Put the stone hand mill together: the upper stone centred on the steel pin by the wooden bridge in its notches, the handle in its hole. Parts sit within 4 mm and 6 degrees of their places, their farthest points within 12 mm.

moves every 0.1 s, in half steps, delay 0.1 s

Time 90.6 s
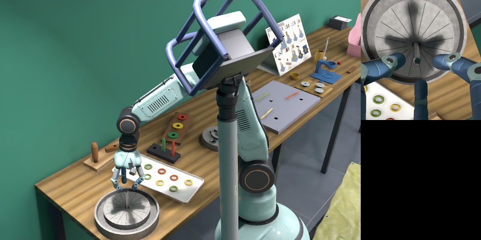C533 R463740523495600493402497521034t500471646i520512646m481511646e538629529

Rt500499500i502502501m497502501
Rt500500501i505503502m494503502
Rt500498502
R500502500t500502502i502501502m498501502
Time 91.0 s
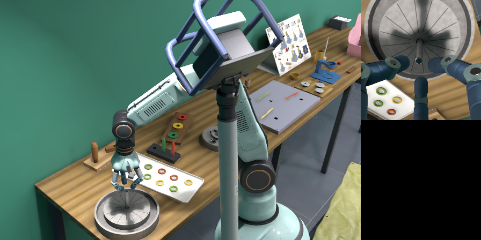C533 R463740522500600500402500518027t500475645i517510645m483510645e536630528

R500520502t500501501i501500501m499500501
R502542504t500504499i493496498m507496498
R500558502t500501500i499499500m501499500
R500562500502500500500t500502500
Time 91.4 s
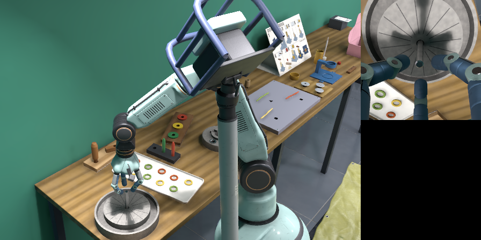C533 R463745523500600499402500518030t500476647i519511647m481511647e533631528

R500550500
R500538500500500500500
R500520500
hold
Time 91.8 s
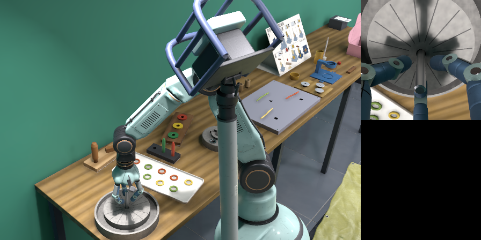C533 R463756523500600500402500519027t500478647i519511647m481511647e527634528

hold
hold
Rt500511500i490495500m510495500
Rt500507497i491495496m510495496
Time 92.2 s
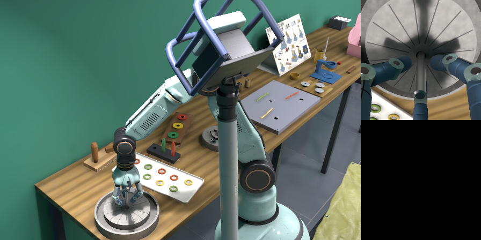C533 R463757523500600500402500519027t500479647i519511647m481511647e526634528

Rt500504500i496498500m504498500
Rt500503500i497498500m503498500
Rt500511496i487492493m513492493
Rt500522488i474485481m526485481
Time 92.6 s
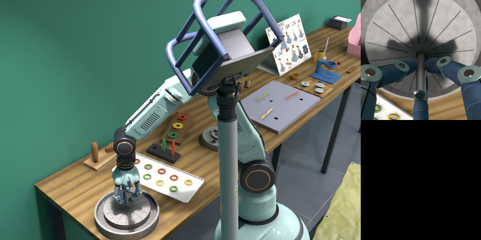C533 R463757523500600500402500519011t500486646i512507646m489507646e526634528

Rt500528480i467481469m532481470
Rt500526482i469482472m530483473
R500502500t500521487i475485480m524486480
R500510500t500518489i478486483m521487483
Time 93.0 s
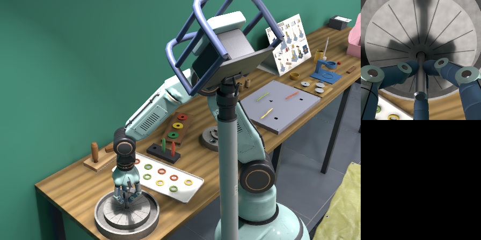C533 R463757523500600500402500519005t500489645i509506645m492506645e526634528

R500520498
R500528498t500521487i474484479m524485480
R502534500t500523485i472483476m527483477
R502538500t500526482i469482471m531482472
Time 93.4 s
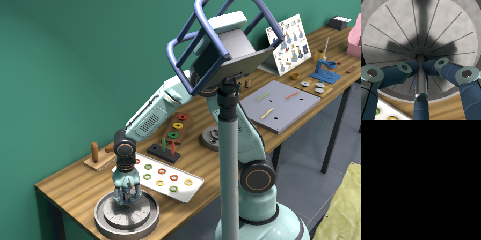C533 R463759522500600500402500519005t500489645i509506644m492505644e525635528

R500540500
R500542500i469481472
R502538500
R502530500
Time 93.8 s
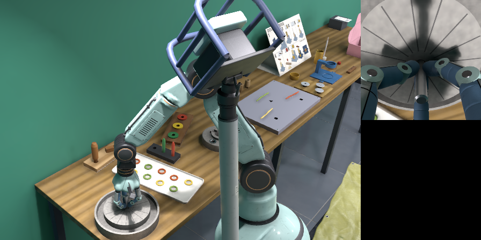C533 R463763522499600500402499519004t500490644i508506644m492506643e522637528

R500526500
R500516500
R502508500
R502498500
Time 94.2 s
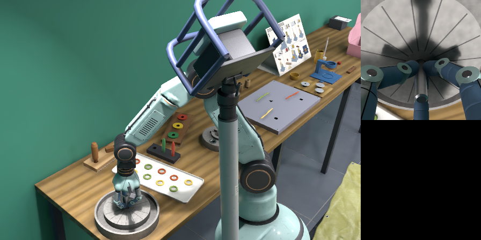C533 R463763523500600500402500519005t500490644i509506644m492506644e522636528

R502494500
Rt500524485i471482475m528483476
Rt500518489i477486482m523486483
Ri477486483m522487484
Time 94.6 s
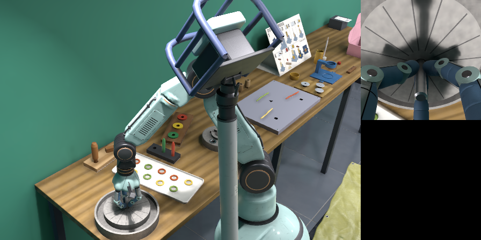C533 R463762522500600500402500519005t500489644i509506644m492506644e523636528

R500496500m522487483
Rt500510495i488493492m512493492
Rt500501500i499500500m501500500
Rt500498500i502501500m498501500
Rt500496500i503502500m497502500
Rt500489500i510505500m490505500
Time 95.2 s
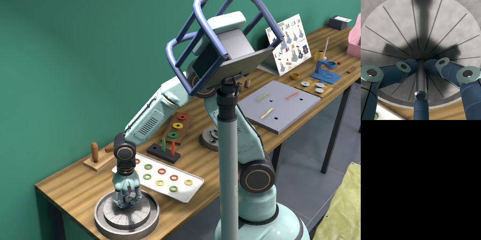C533 R463762522500600500402500519009t500487646i511507646m490507645e523636528

Rt500480501i518510501m482510501
Rt500484501i515508501m485508501
Rm490506501
hold
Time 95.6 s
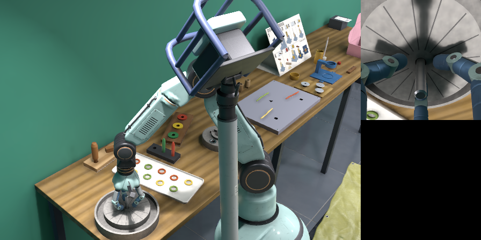C533 R463762522500600500402500519042t500470646i524515646m476514646e523636528

hold
hold
R500498500
hold
R500496500
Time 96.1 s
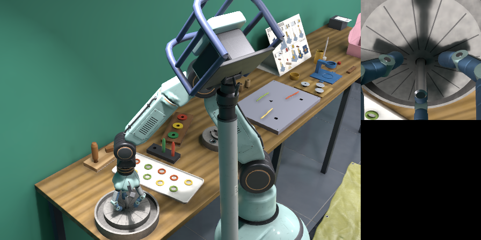C533 R463761523500600500402500519049t500468646i528516646m472516646e523636528

R500482500
R500458502
R496442518500504500500
R488436545500514500500
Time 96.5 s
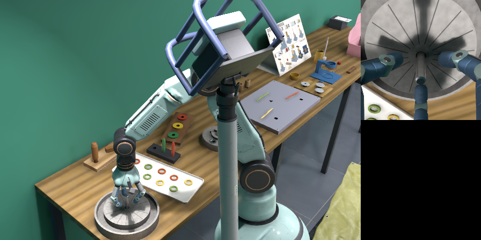C533 R463755523500600500402500519049t500467646i528516646m472516646e526634528

R481446572500520500500
R477464593500524500500
R475484599500524498500
R474492605502524500500
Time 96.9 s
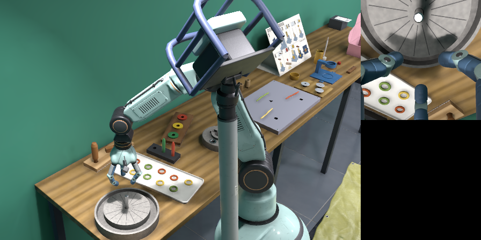C533 R459745539500600499406500534049t500467646i528516646m472516646e530632532

R472498603502524500500
R474500603502524500500
R474500603502524500500
R474500605502524500500
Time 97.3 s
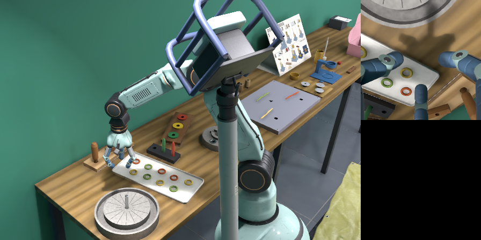C533 R453745562500600499413501550049t500467646i528516646m472516646e525637539

R474500601500524502500
R473500599500524502500
R474500603502524500500
R474502605502524500500
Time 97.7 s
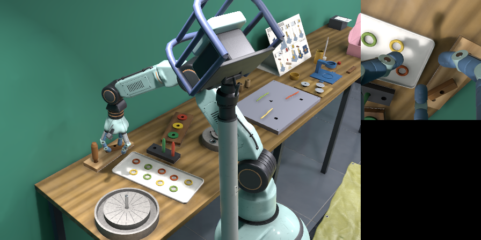C533 R447745584500600499424501565049t500467646i528516646m472516646e519644549

R474506603502524502500
R474510603502524502500
R475522595502522500500
R478538587502522500500
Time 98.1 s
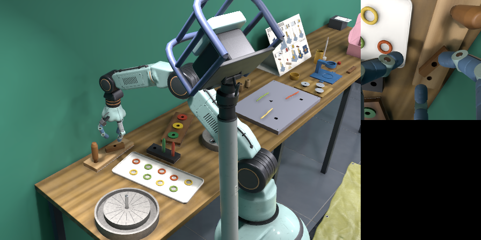C533 R441746606500600499437501577049t500467646i528516646m472516646e512656560

R483550570500524500500
R490554541500524502500
R496544517502518502500
R498520504
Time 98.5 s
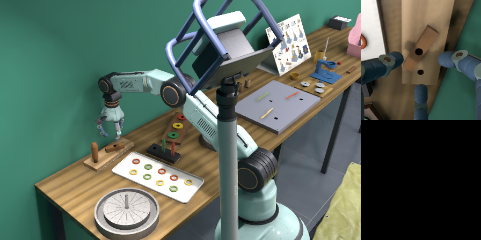C533 R438757619500600499451501587049t500467646i528516646m472516646e506671569

hold
R500500500500500500500
hold
hold
R500526500
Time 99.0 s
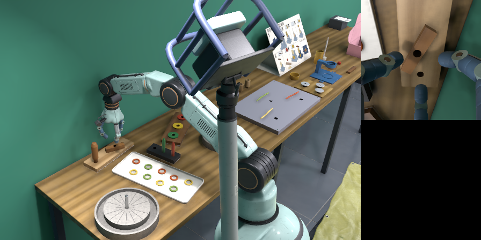C533 R438758619500600500453500588049t500467646i528516646m472516646e505672570

R502554500
R502560500
R500544500
R500526500
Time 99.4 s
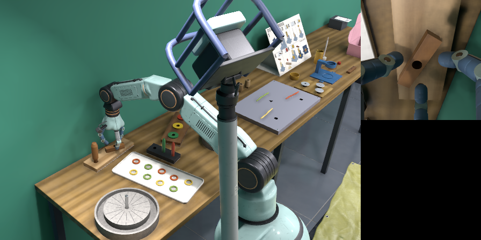C533 R438768619500600499453501588049t500467646i528516646m472516646e504675571

hold
hold
R500500500t500505500i496497500m504497500
Rt500511500i490494500m509494500
Rt500511500m509494500
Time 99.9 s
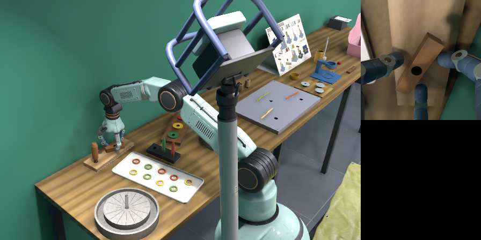C533 R438770619500600500453500588045t500470646i526515646m474515646e504676571

Rt500511500i490494500m510494500
Rt500502499i497498499m503498499
Rt500505498i494496497m506497497
R500496500t500507496i492495495m507495495
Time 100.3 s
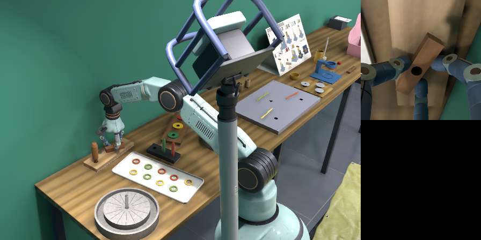C533 R438770619500600500453500588028t500478647i518511647m481511647e504676571

R502474500500502500500i494495497m506495497
R504446502502504500500t500509497i494495498m505495498
R515422505502512498500t500508498i494495498m506495498
R529410505502520498500i494495497
